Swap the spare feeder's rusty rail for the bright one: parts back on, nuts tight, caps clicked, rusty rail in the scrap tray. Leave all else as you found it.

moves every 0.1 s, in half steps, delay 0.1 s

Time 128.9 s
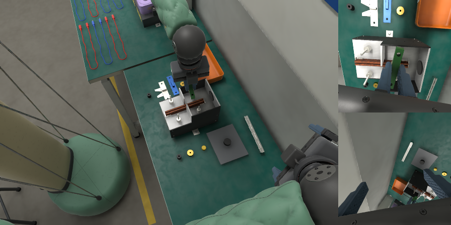C562 R558628294518580557443556440110e435631228 L502670366500600500599500512013e447591476

L442516573500562500500
L444524572501564502500
L445530569501562502500
L446534568500560500500
L445540569500560500500
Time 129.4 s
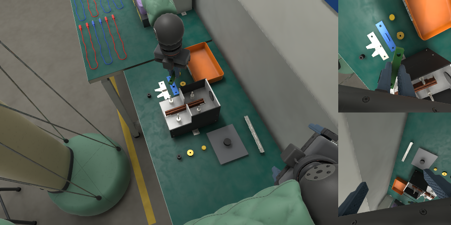C562 R558628294518580557443556440110e435631228 L488676384500600500590500457013e437586493

L446542568500560500500
L448546566500560500500
L449552563500556500500e469490530
L450560562501556502500e472496525
L457564553501550502500e478504516
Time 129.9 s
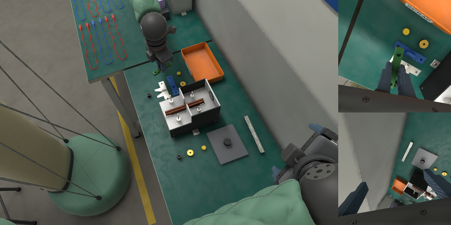C562 R558628294518580557443556440110e435630228 L474689401501600500556499417013e425583505

L462570544500540500500
L475566528500526500500
L488556514
L496536502
L497520499
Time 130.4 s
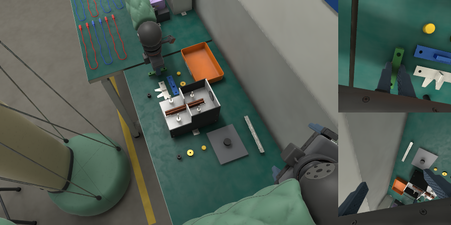C562 R558628294518580557443556440110e435630228 L469705410500600500534500406013e420586508

L497508497499502498500
hold
L497500499500500500500
hold
L497498499500500500500
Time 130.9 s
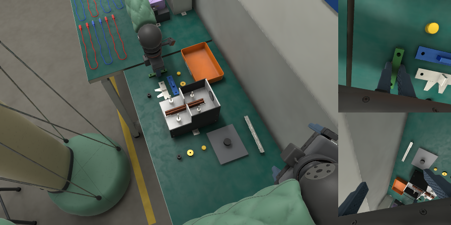C562 R558628294518580557443556440110e435630228 L468707410500600500533500406013e420587507

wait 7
L497496499500500500515
hold
hold
hold
hold
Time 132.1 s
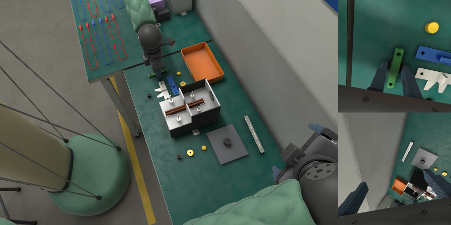C562 R558628294518580557443556440110e435630228 L468707410500600500533500406028e420587507

L500492500
L500480500
L499462498
L499448494
L508434477
L517424458
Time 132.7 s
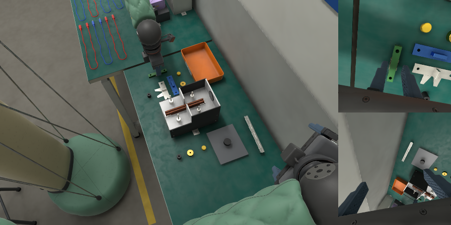C562 R558628294518580557443556440110e435630228 L469701409500600499533500406028e419585509

L525420437
L530424428
L535428420e567486448
L535434418
L535440413
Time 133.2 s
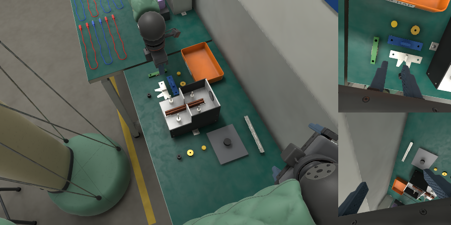C562 R558628294518580557443556440110e435630228 L475682394500600500533500406028e429580502

L535446413
L540452409
L538462406
L540480409
L538500415
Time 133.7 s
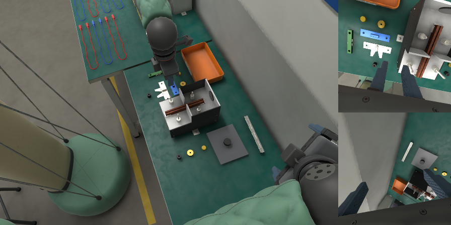C562 R558628294518580557443556440110e435630228 L486670371500600500533500406028e445579486

L530528428
L521554448
L512568471e514538451
L502566490
L498554501
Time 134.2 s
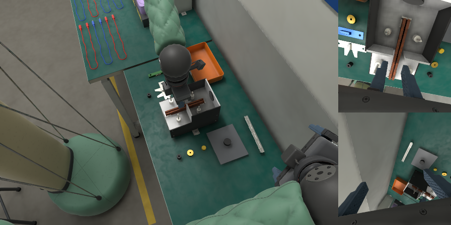C562 R558628294518580557443556440110e435630228 L493679354500600500533500406028e454585469

L497540503
L496524502
hold
hold
hold
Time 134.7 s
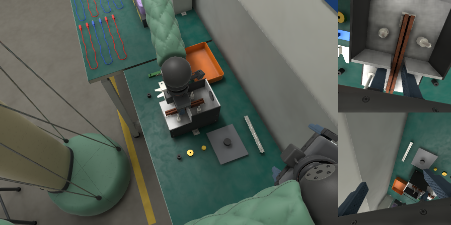C562 R558628294518580557443556440110e435630228 L493688354500600500533500406028e453590466

L499498503500500500472
hold
hold
hold
hold
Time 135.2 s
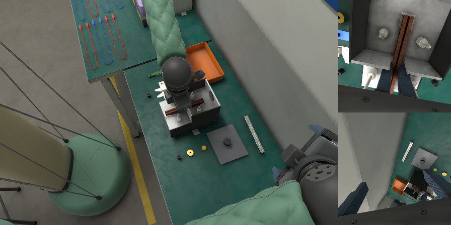C562 R558628294518580557443556440110e435630228 L493688354500600500533500406014e453590466

L496488502
L496476502
L498460501
L498446501
L498436501
L499438503
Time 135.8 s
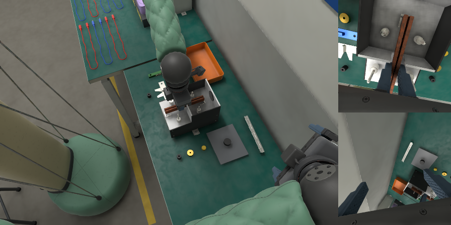C562 R558628294518580557443556440110e435630228 L493682354500600500533500406014e454587468

L501442508500496500500
L503448518500488500500
L513458540500476500500
L522468562500464500500
L528480582500452500500
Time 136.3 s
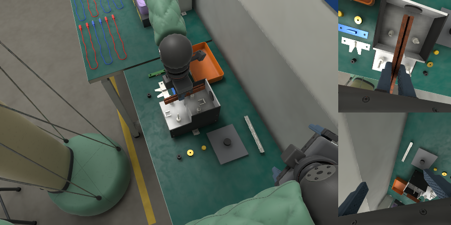C562 R558628294518580557443556440110e435630228 L494669357500600500541500409014e453580473

L530490587502446499500
L531498589501446497500
L532504591501446497500
L530512587500448500500
L532518584500448500500
